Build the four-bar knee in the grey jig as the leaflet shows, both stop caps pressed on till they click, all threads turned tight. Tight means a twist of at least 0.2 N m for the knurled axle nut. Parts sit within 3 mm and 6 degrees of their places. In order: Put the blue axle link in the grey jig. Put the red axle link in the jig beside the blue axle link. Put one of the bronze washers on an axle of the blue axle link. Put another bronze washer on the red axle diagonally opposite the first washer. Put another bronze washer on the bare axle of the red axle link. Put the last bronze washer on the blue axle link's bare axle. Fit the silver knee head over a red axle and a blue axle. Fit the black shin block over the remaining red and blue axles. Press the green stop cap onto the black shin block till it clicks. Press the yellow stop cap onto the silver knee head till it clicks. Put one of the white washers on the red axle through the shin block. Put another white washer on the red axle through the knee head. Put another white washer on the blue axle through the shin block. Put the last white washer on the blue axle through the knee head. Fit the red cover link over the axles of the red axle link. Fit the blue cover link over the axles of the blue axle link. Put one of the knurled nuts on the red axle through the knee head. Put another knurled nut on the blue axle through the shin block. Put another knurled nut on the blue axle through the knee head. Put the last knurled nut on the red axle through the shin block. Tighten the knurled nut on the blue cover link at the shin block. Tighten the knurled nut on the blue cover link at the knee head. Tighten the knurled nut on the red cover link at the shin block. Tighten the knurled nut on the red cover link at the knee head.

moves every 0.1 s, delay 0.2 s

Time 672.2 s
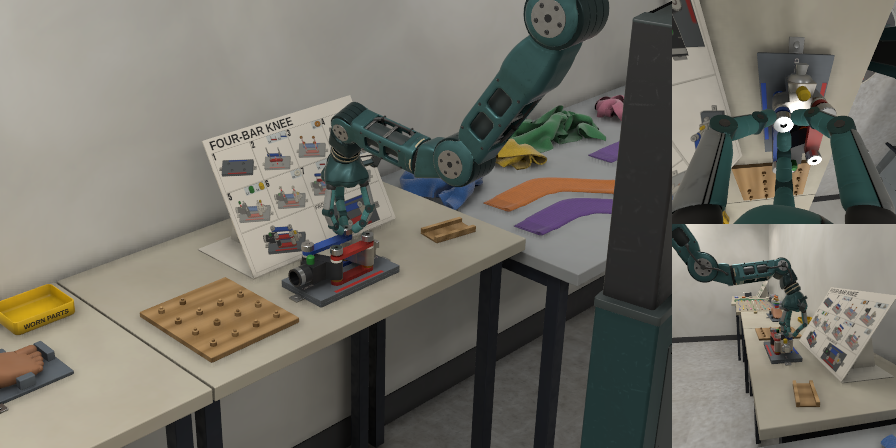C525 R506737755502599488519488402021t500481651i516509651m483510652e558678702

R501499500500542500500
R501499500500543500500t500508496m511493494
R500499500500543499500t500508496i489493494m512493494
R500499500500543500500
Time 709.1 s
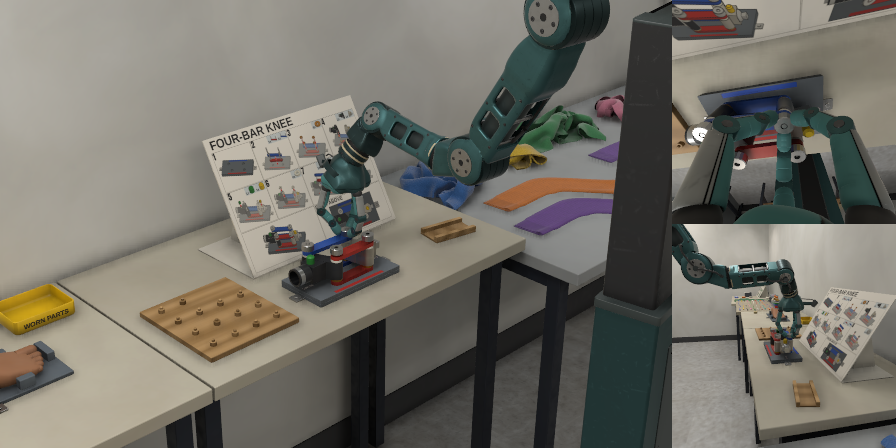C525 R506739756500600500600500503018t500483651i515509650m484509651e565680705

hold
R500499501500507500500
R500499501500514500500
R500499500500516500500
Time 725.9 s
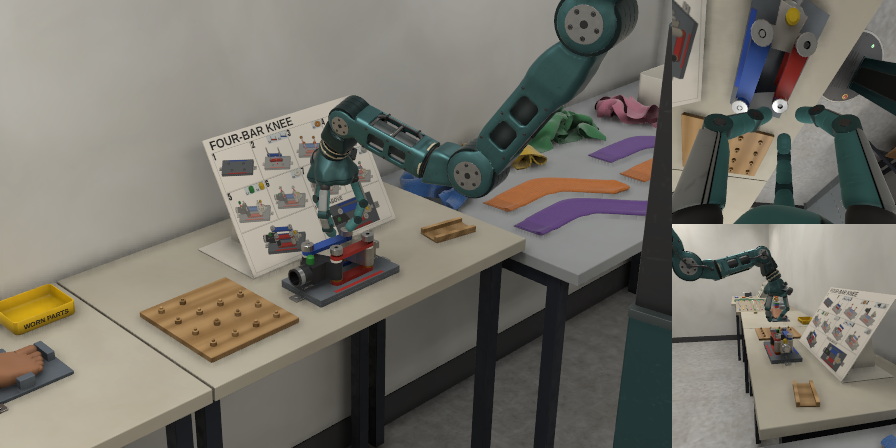C525 R501726732506599492559490420033t500475652i521512652m478512652e563678688

R497527504496492497500
R497523503
R498513502
hold
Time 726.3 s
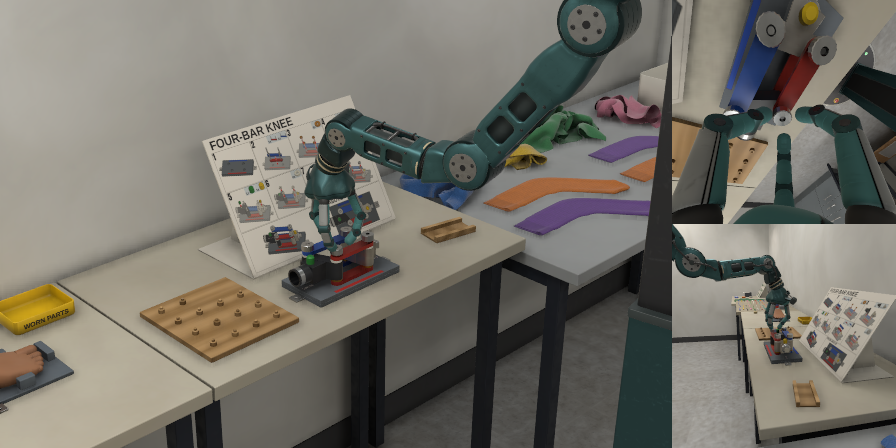C525 R500735733511599488566484426033t500475652i521512652m478512652e561675690

hold
R501499499
Rt500503500i498499500m502499500
R500501498t500505500i496498500m504498500
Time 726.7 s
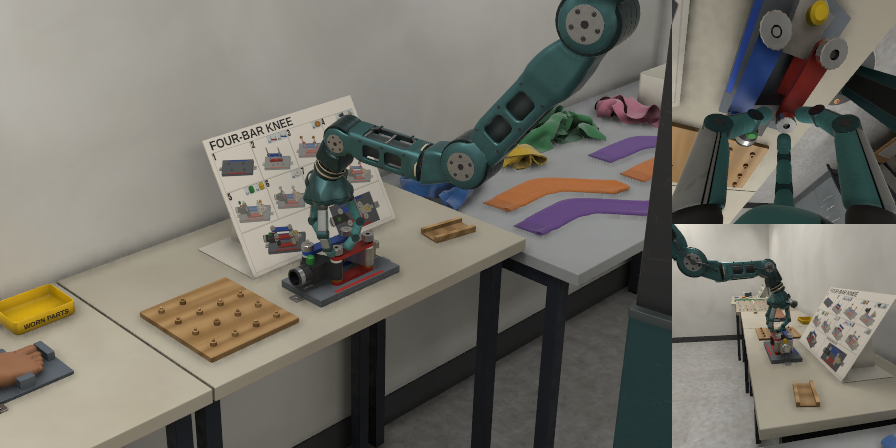C525 R500737733511599488566484426033t500475652i521512652m478512652e561675691

R501500497500501500500t500505500
R502500497t500504500i497498500m504498500
R501499499500501500500t500503499i496498498m504498498
R501500499500501500500t500506497i491495496m508496496
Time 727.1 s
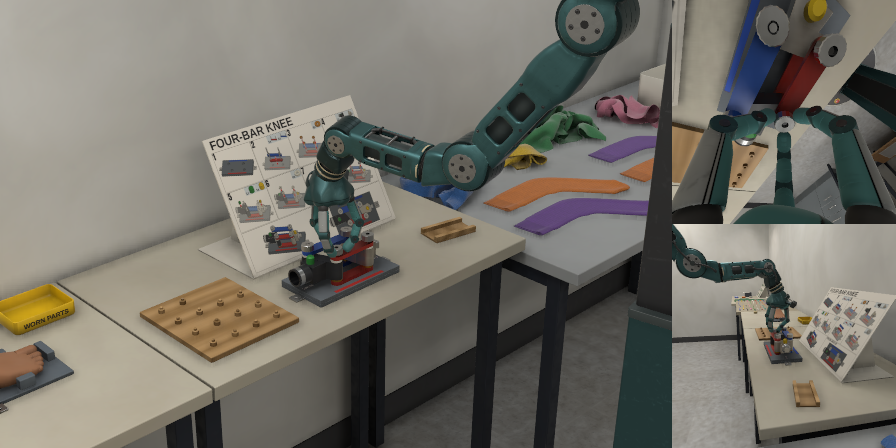C525 R500737732511599488565484426025t500480652i518511652m482511652e561676690

R500500499500503500500i493496496m506496497
R500500500500509500500t500508497i492495496m507496497
R500499500500516500500t500509496i490494495m508495496
R501499500500525500500t500509496i489494495m509494495
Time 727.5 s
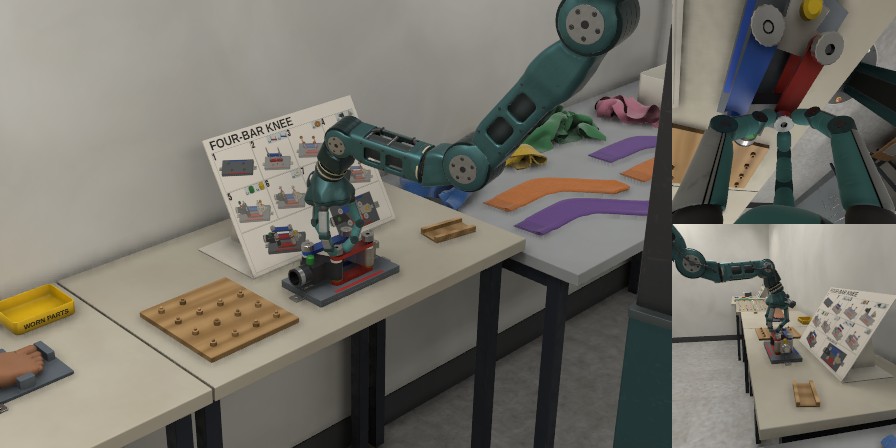C525 R501737732510599488562484423022t500480652i517510652m484509651e561676690

R501499500500532500500
R501499499500538500500t500509496
R501499499500541500500t500508496i492495495m507495496
R501499499500542500500t500509496i491494495m508495496
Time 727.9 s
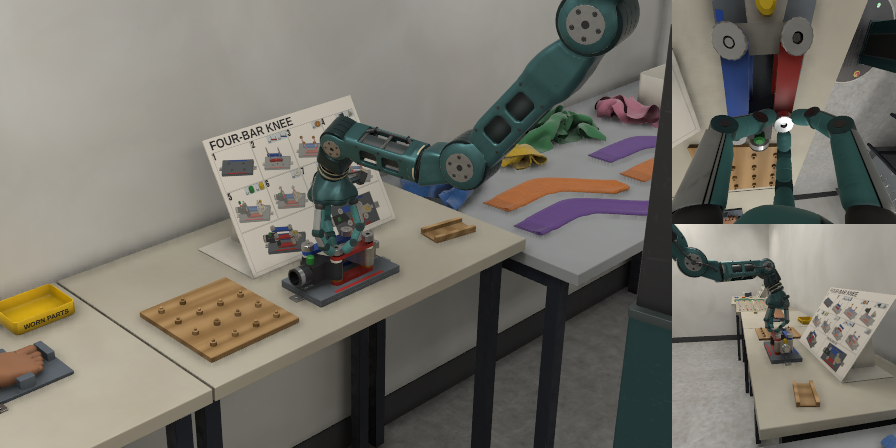C525 R501737732504599485528484405021t500481652i516509652m484509651e560675690

R501499499500543499500t500510495i489493494m510494495
R501499499500542499500t500509496i491494495m508494496
R501499499500542500500t500508496i492495496m507495496
R501499499500543500500t500508497i492495496m507495496
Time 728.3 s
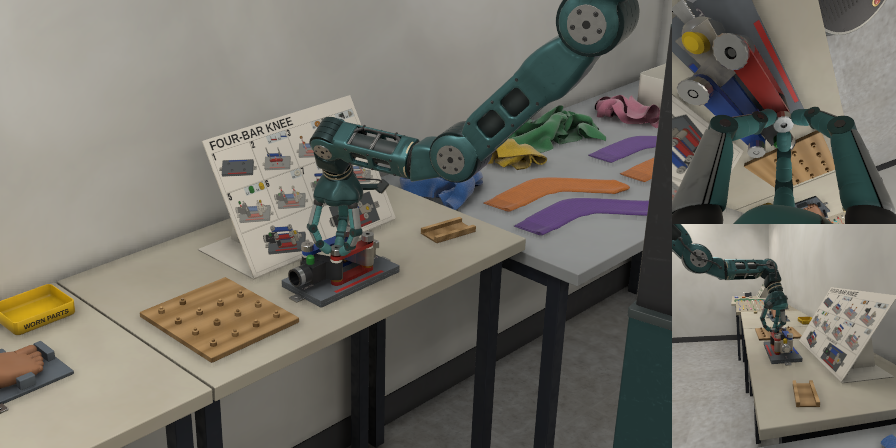C525 R501738732495599485468484407021t500481652i516509651m484509651e556672691

R501499499500543500500i491494496m508494496
R501499498500542500500i492494496m507494496
R501499498500542500500m507494496
R500499498499542500500i492495496m507494496
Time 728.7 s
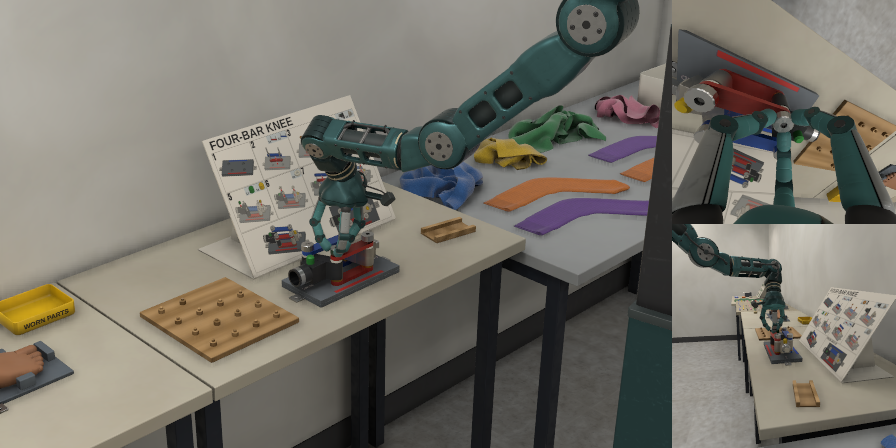C525 R501738732488599490424484437021t500481652i516509651m484509651e551667694

R500499498499543500500t500509496i491494495m509493495
R500499498500542500500i492494496m508493496
R500499498500542500500t500508496i492495496m507494496
R500499498500542500500i492494496m507494496
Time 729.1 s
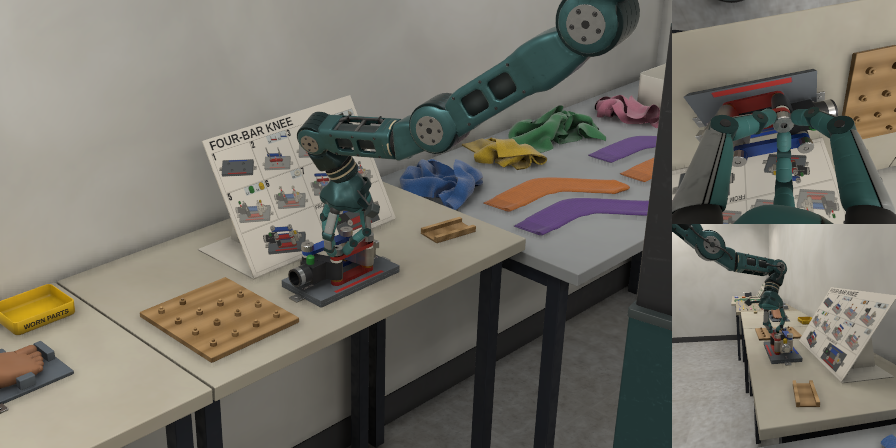C525 R501738732484599500401484502021t500481652i516509651m484509651e547661698

R499499498499542500500t500509496i491493495m509493495
R499499499499543500500t500510495i489493494m511491494
R499499499500543501500t500511495i488492493m513491493
R499499499500543501500i488492493m512491493
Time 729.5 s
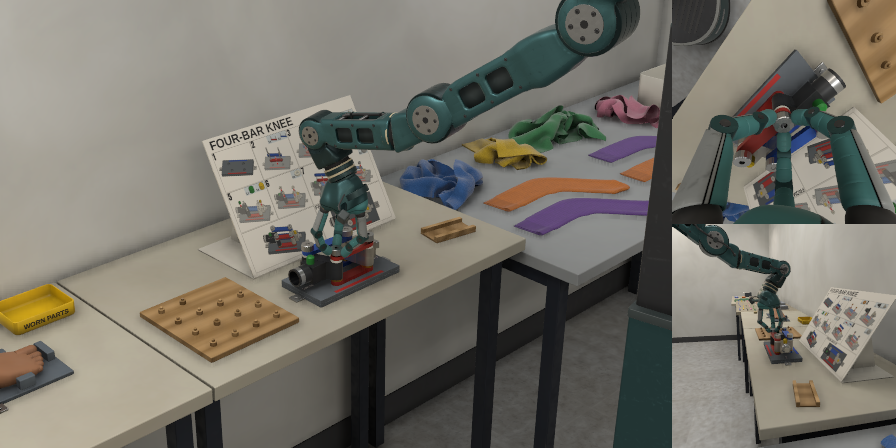C525 R501738732487599509416484552021t500481652i516509651m484509651e546658701

R499499499500542501500i488492493m512491493
R499499499500542500500i488492493m512491493
R499499499500542500500i488492493m512491493
R498499499500543501500i487492493m512491493
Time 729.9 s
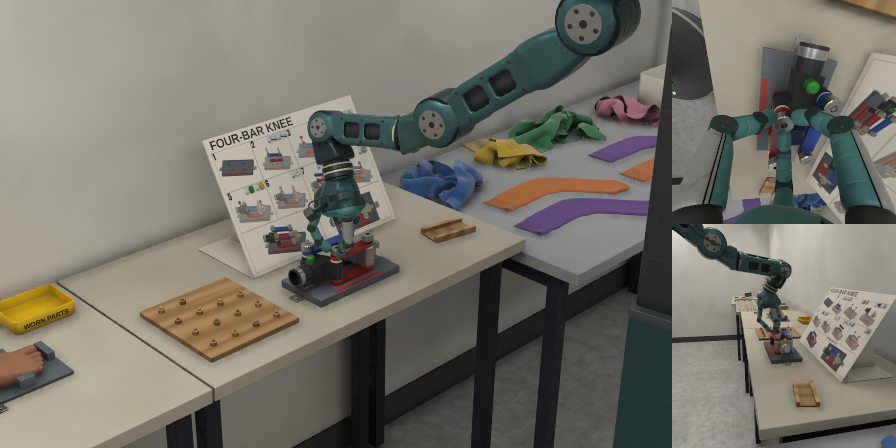C525 R501738732495599515470484594020t500481651i516509651m484509651e549660702

R499498499500543501500i487492493m512490493
R499498499500543500500i487492493m512490493
R499499500501542500500i487492493m512490493
R499499500501542501500i487491493m511491493
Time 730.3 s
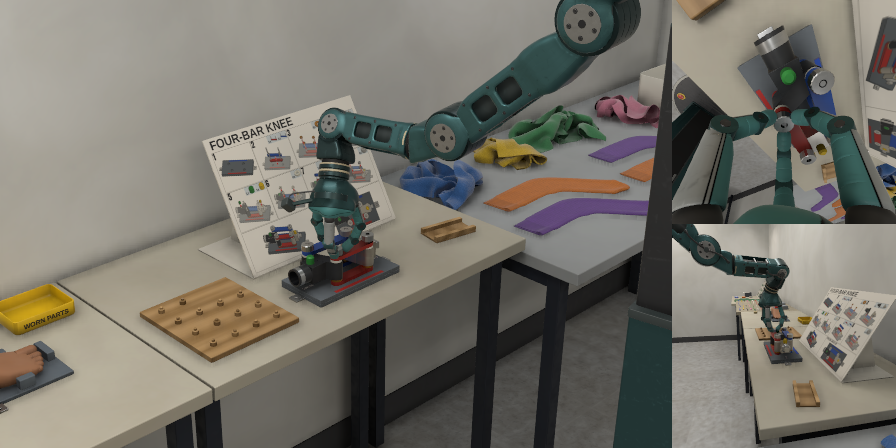C525 R501738732505599514531485594020t500481651i516509652m484509651e554666700

R499498500501543501500i487492493m511491493
R499498501501543500500i487491493m511490493
R499499501501543500500i487491493m511491493
R499499501501543500500i487491493m511491494
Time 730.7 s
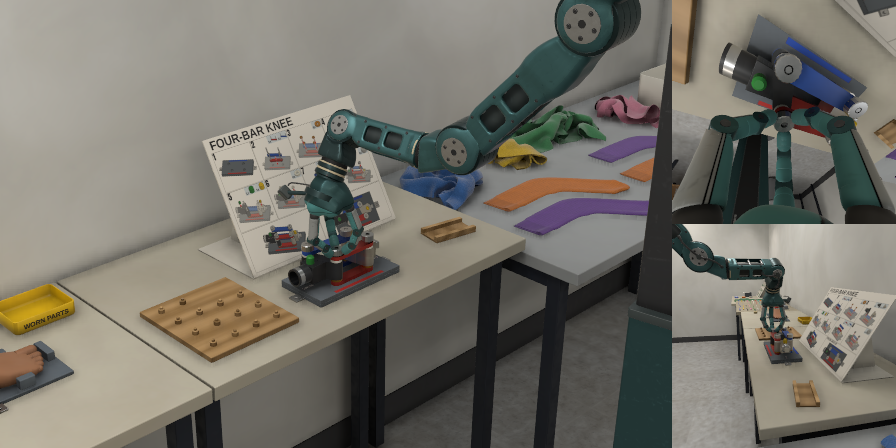C525 R501738732513599509580484558020t500481651i516509652m484509651e559671697

R500498501501542500500i487491493m511490494
R500498501501539500500i487491493m511490494
R500499501501536500500i487491493m511491493
R500498501502530500500i487491493m511491493
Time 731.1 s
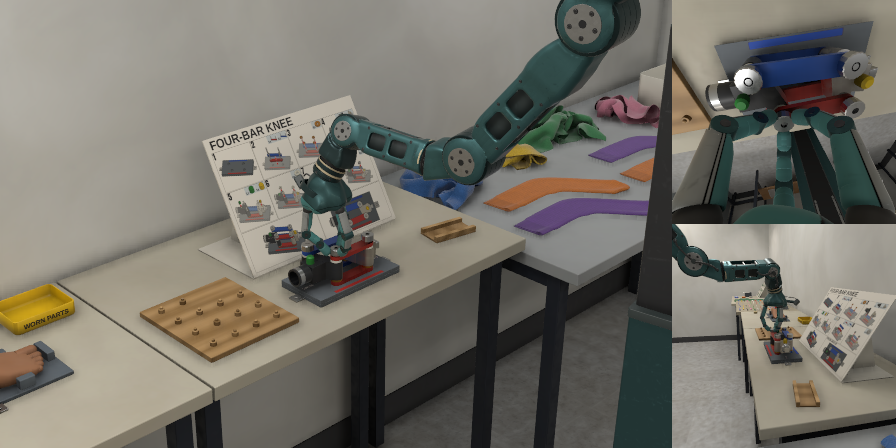C525 R501738732516599499599484502020t500481652i516509652m484509651e562674694

R500498500502522500500i487491493m511490493
R500498500501512500500i487491492m511491493
Ri487491492m510491493
R500498500501500500500i487491492m510491493
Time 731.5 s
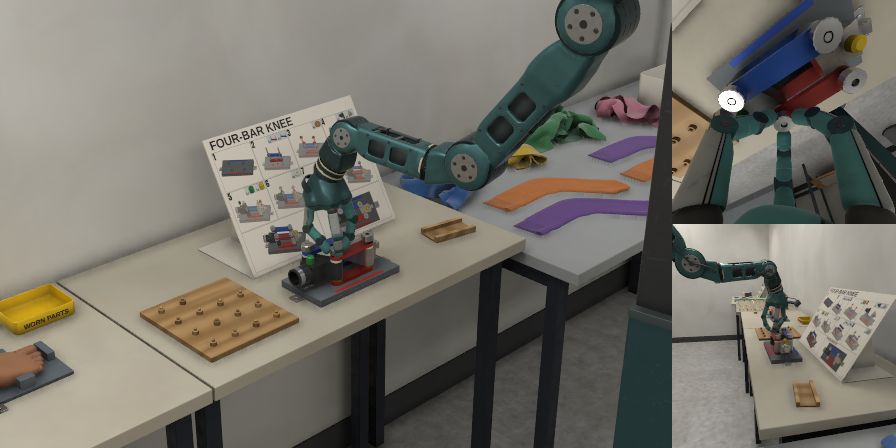C525 R500738732514599494592484464020t500481652i516510652m485509651e563676691

Ri487491493m510490494
R500498500t500509496i490493495m508493495
Rt500503499i496498499m503498499
R500498500501499500500t500499500i501500500m499500500
R500499500501498500500t500499500m499501500
R500499500501496499500t500498499i501501499m498501499
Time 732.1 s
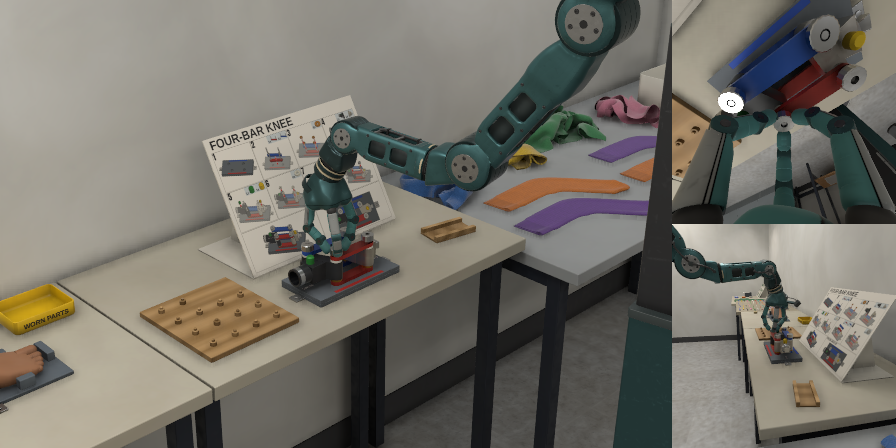C525 R500738732514599493591485463021t500481652i517510652m484509651e563676691

R501499501500490499500t500498500i501501499m498501500
R500499501500482500500t500498500i502501499m498501500
R500499500500472500500m498501500
R500499499500463500500t500498501i502501501m498501501
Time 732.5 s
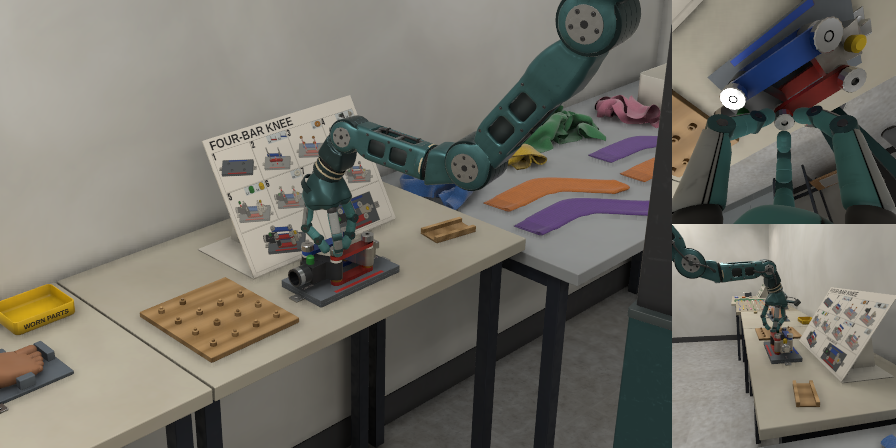C525 R500737732515599495594484469026t500478652i519511652m482510651e562676691

R500499500500456500500m497501501
R501500500500451500500t500498500
R501500500500449500500
R500500500500449500500t500499500
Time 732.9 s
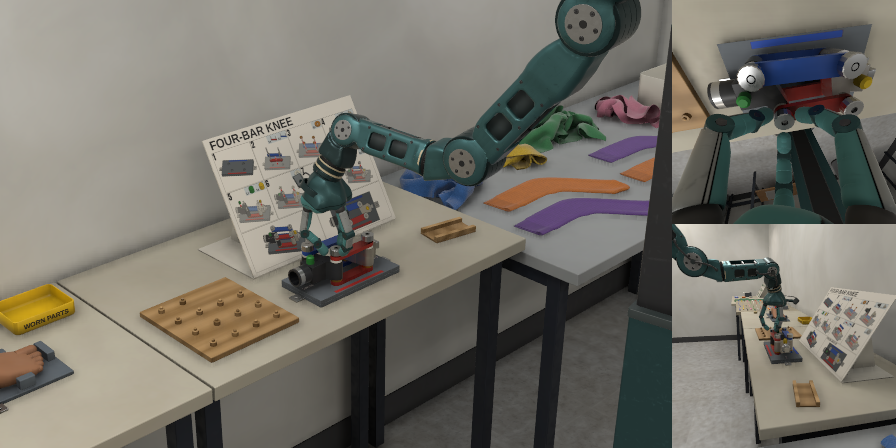C525 R501737732516599503597484519031t500476652i521512652m480511652e561674694

R500500499500449500500
R501500499500449500500
R501500500499449500500m499501500
R500499500499449500500
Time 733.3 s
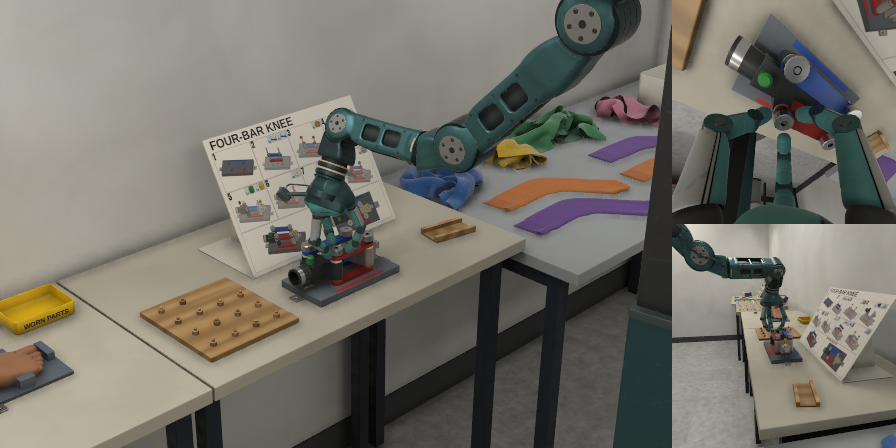C525 R501737732509599513558484580033t500475652i521512652m479512652e557670698

R500499500500449500500
R501500500500449500500
R501500500500449500500
R500499500500449500500
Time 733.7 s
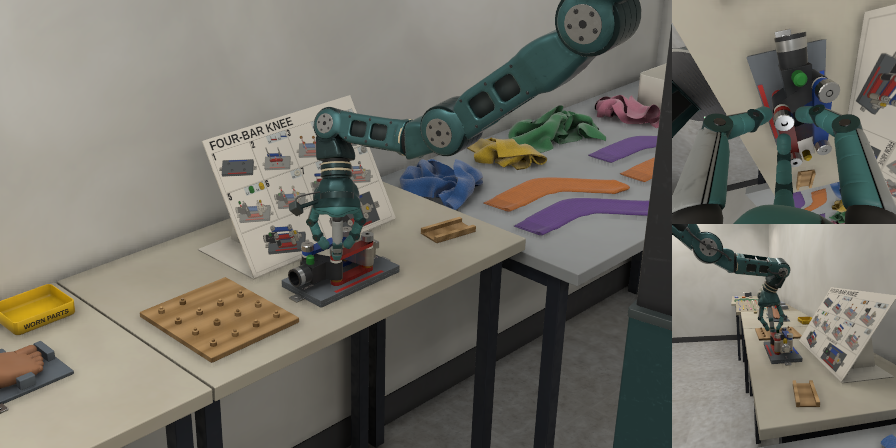C525 R501737732498599516488484598034t500475652i521512652m478513652e552663701

R500499500500449500500
R501500500500449499500
R500500501500449500500
R499500501500449500500
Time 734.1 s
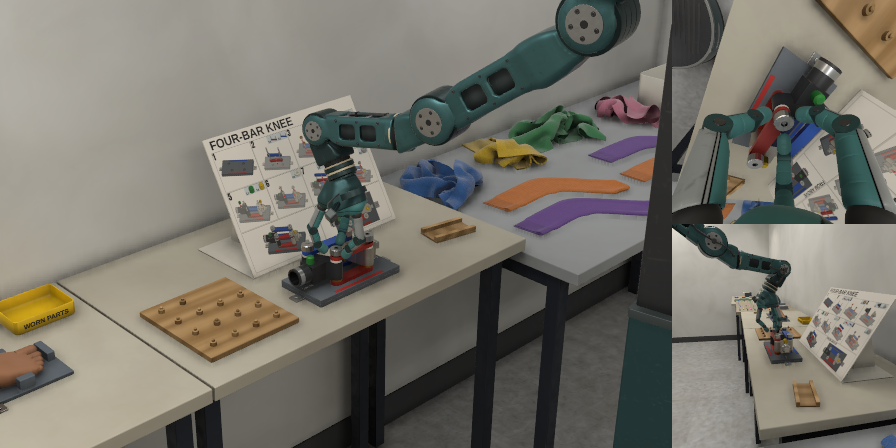C525 R501737732487599510424484563034t500475652i521512652m478513652e547659701

R500500501500450500500
R500500500500449500500
R500500500500449500500
R500500500501449500500
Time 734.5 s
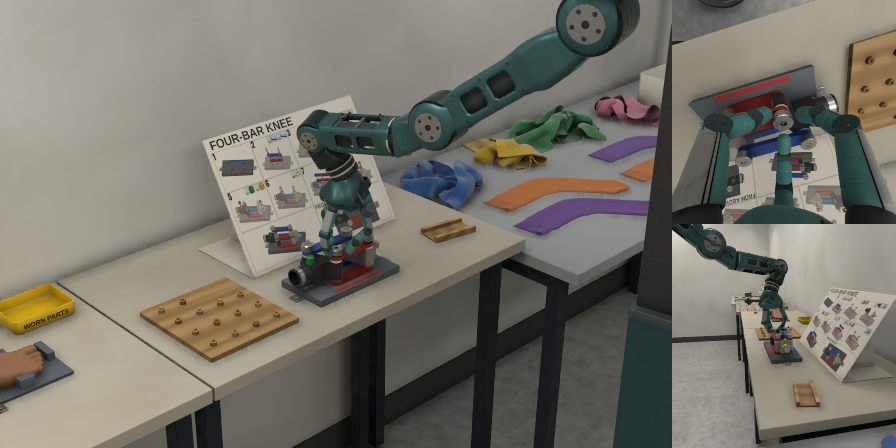C525 R501737732484599499401484495034t500475652i521512652m478513652e547661698

R500500501501449500500
R500501500500449500500
R499500500500449500500
R499500500500449500500
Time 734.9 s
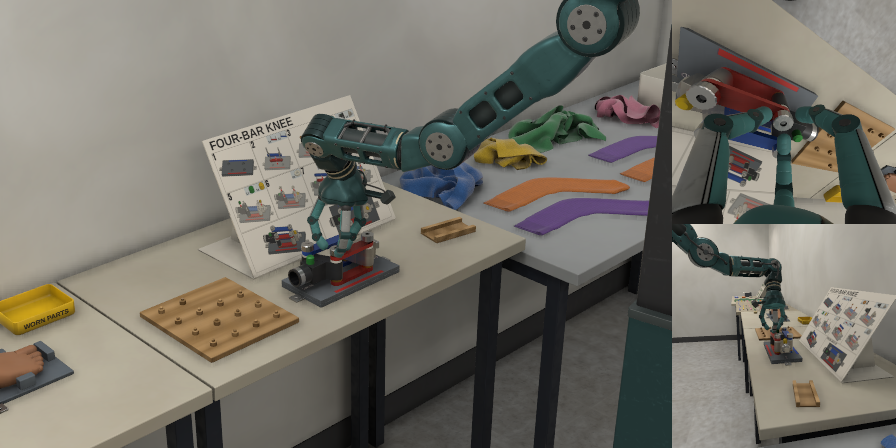C525 R501737732489599489432484429034t500475652i521512652m478513652e552668693

R499500500500449500500
R500500500500450500500
R500500500500453501500
R500500500500458501500
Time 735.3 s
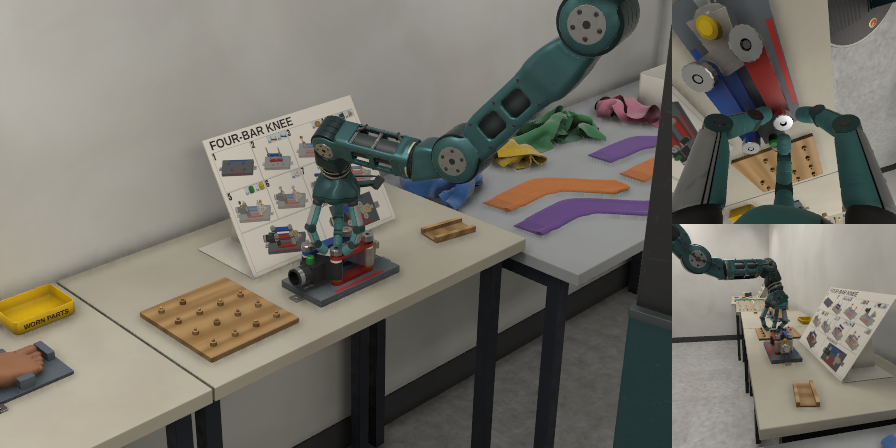C525 R501737732500599484499484401034t500475652i521512652m478513652e557673690

R500501500501466500500
R500501500501474500500
R500501500500486500500
hold
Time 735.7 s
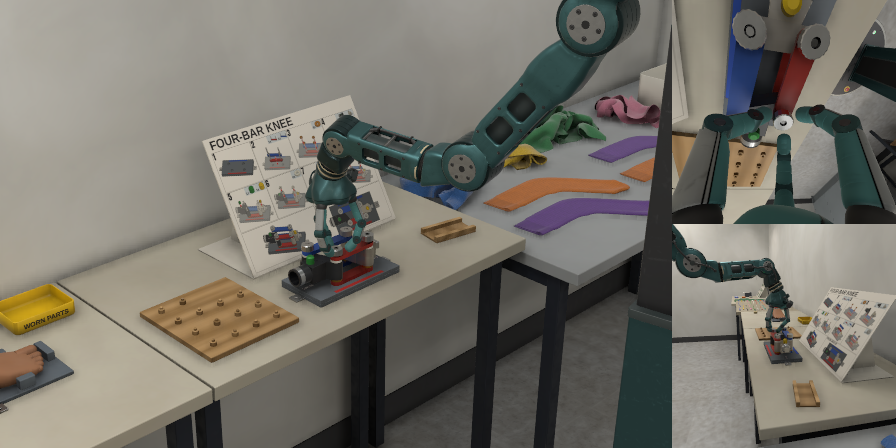C525 R501737732509599487556484419034t500475652i521512652m478513652e561676690

hold
R500500500500500500500
Rt500503500i498499500m502499500
Rt500505500i496498500m504498500
R500500500500501500500t500505500i496497500
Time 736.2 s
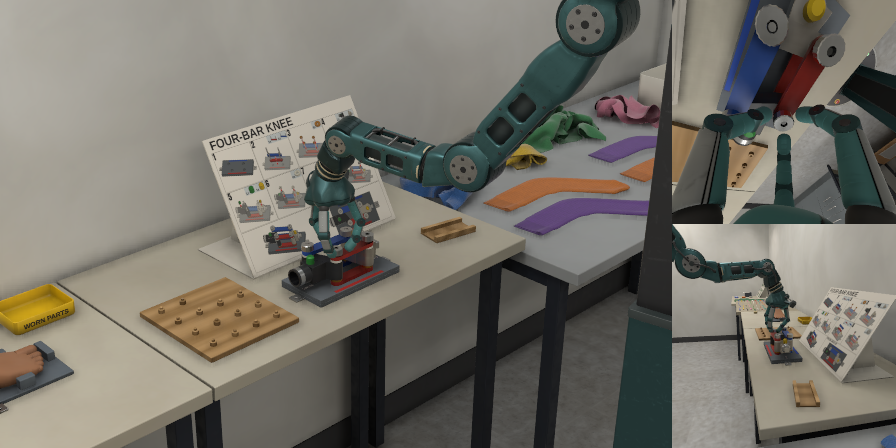C525 R500737732510599489566485426033t500475652i521512652m478513652e562676690

Rt500504500i496498500m504498500
R500500500500501500500t500502499i498499499m501499499
R500500500500502500500t500505497i493496496m506496497
R501500500500503500500t500506497i492495496m507496497
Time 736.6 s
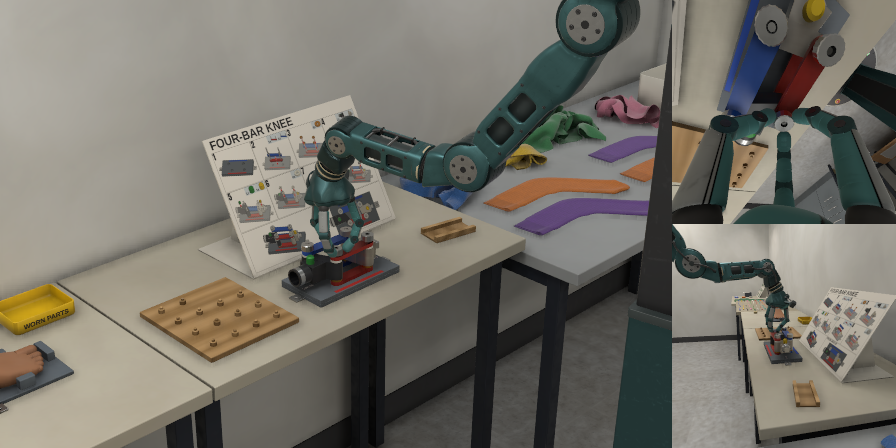C525 R500737732510599489565485426024t500480653i518510653m482510652e561676690

R500500500500508500500i493496497m505497498
R500499500500516500500t500506498i492495496m507496497
R501499500500525500500t500508497i490494495m508495496
R501499500500532500500
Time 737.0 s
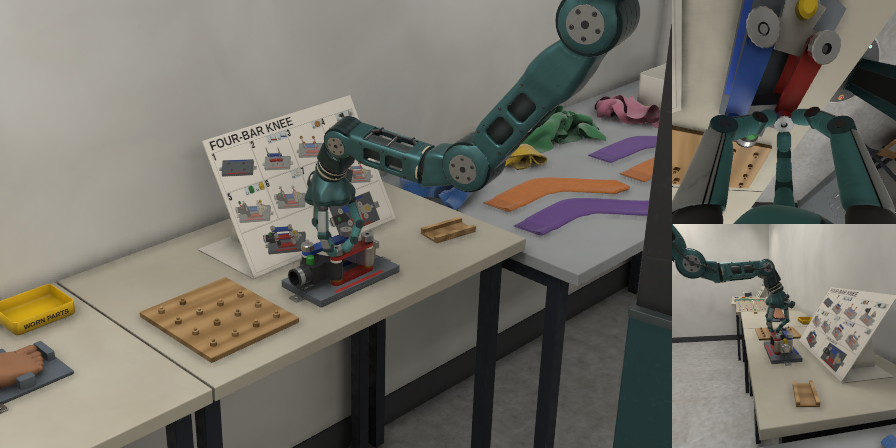C525 R500738732509599488558484420021t500481652i516510652m483510651e561676690

R501500500500538500500
R501500500500541500500
R501499499500542500500
R501499499500543500500
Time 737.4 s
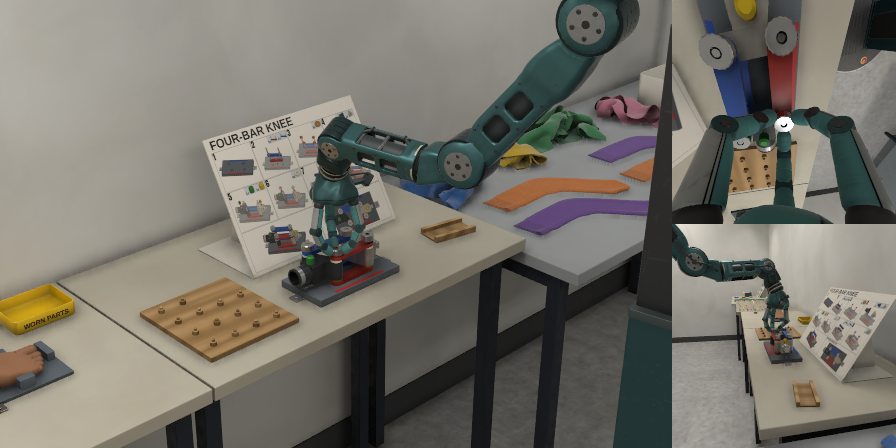C525 R501738732502599485513484402021t500481652i516509652m484509651e559674690

R501499499500542499500
R501499499500542499500
R501499499500543500500
R501499499500543500500
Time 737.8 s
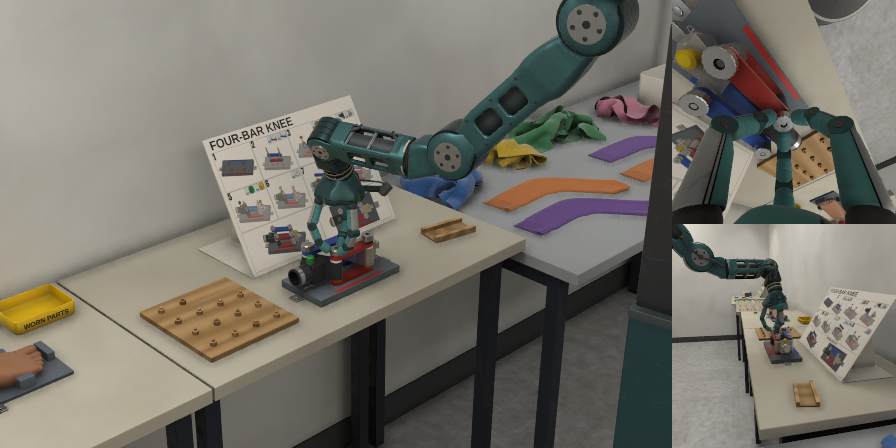C525 R501737732493599486454485413021t500481652i516509652m484509651e554671691

R500499499500542500500
R500499499500542500500
R500499499499542500500
R500499499499543500500
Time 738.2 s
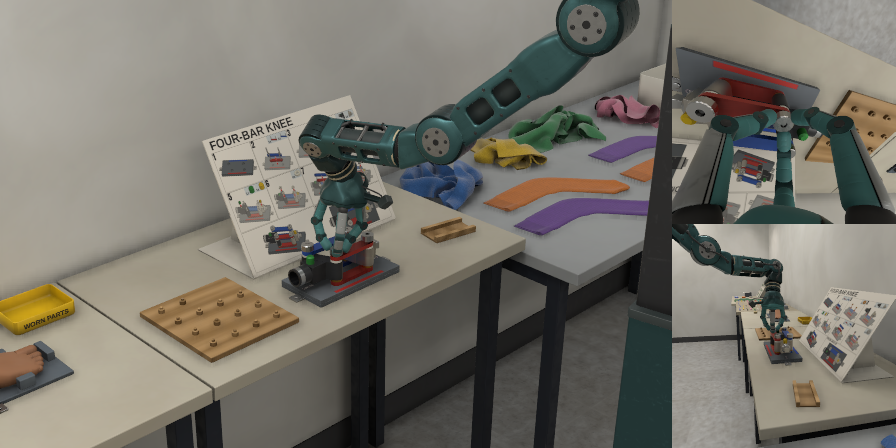C525 R501738732486599494411485456021t500481652i516509652m484509651e549665695

R500499499500543500500
R500499498500543500500
R500499499500542500500
R500499499500542500500i492495496m509494496
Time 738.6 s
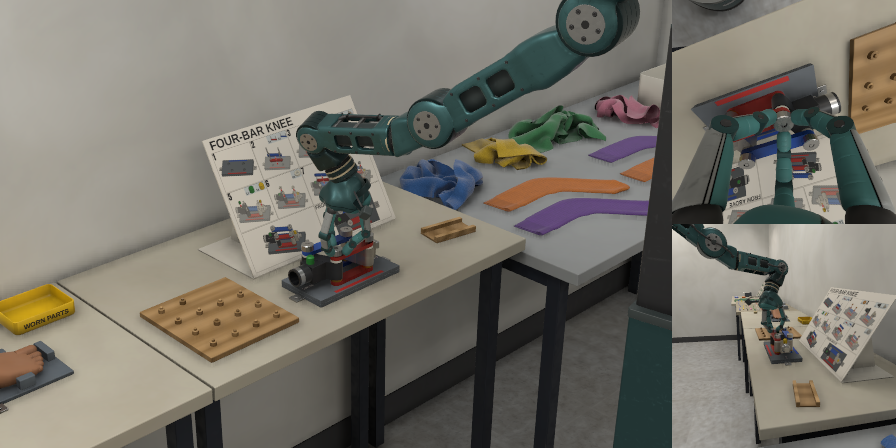C525 R501738732485599503403484517021t500481652i516509652m484509651e546659699

R499499499500542500500
R499499499500543501500
R499499499500543501500
R499499499500543500500
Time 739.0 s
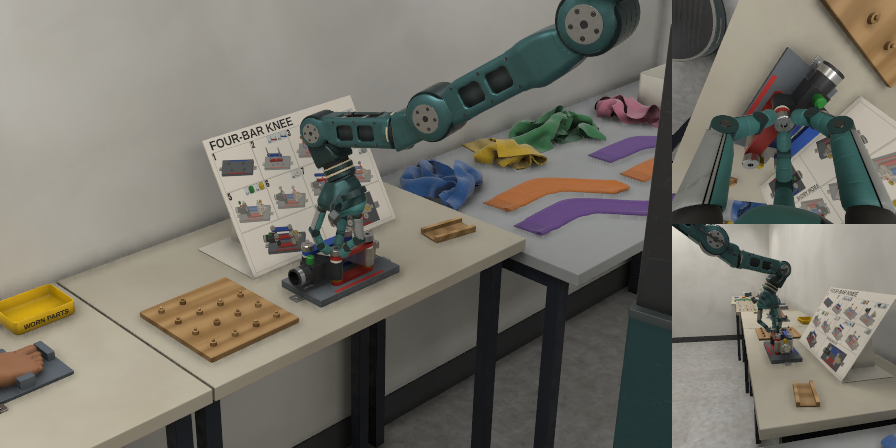C525 R501738732490599511430485570021t500481652i516509652m483510651e546657702

R499499500500542500500
R499499500500542501500
R499499500500542501500t500507497i492495496m508494495
R499499500500543500500
